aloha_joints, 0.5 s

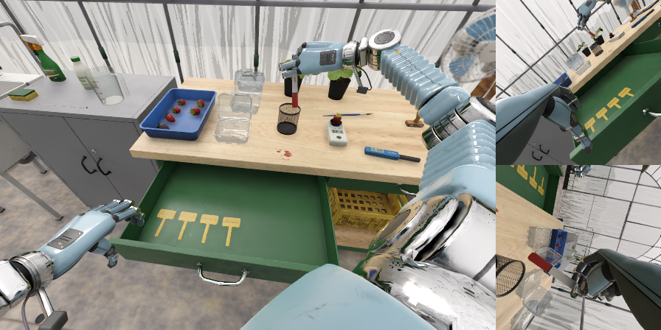R joints 12 79 8 62 -47 55 47, 553 -585 402, 78 -43 -46, 49 87 0, 11, tips 15 74 126, 26 101 127, 7 101 127, -10 65 58, -22 63 51. L joints 48 68 -67 126 -142 29 -145, 437 47 203, 5 -7 -100, -61 78 -9, 80, tips 16 -41 127, 24 -137 127, 6 -137 127, -11 -138 122, -27 -141 106. Torso joints 457. Camera 95 -49 670, 56 -42 -71, -60 -80 0
[0.834, 1.189, -1.177, 2.198, -2.479, 0.508, -2.525, 0.74, 0.016, -0.041, 0.127, 0.024, -0.137, 0.127, 0.006, -0.137, 0.127, -0.011, -0.138, 0.122, -0.027, -0.141, 0.106, 0.206, 1.381, 0.142, 1.076, -0.821, 0.956, 0.814, 0.10, 0.015, 0.074, 0.126, 0.026, 0.101, 0.127, 0.007, 0.101, 0.127, -0.010, 0.065, 0.058, -0.022, 0.063, 0.051, 0.457]

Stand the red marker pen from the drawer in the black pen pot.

[0.834, 1.189, -1.178, 2.198, -2.478, 0.508, -2.525, 0.74, 0.016, -0.041, 0.127, 0.024, -0.136, 0.127, 0.006, -0.137, 0.127, -0.011, -0.138, 0.122, -0.028, -0.141, 0.106, 0.584, 1.274, -0.006, 0.654, -0.896, 1.107, 0.563, 0.00, 0.018, 0.087, 0.121, 0.024, 0.092, 0.125, 0.007, 0.093, 0.124, -0.011, 0.065, 0.058, -0.021, 0.062, 0.051, 0.457]
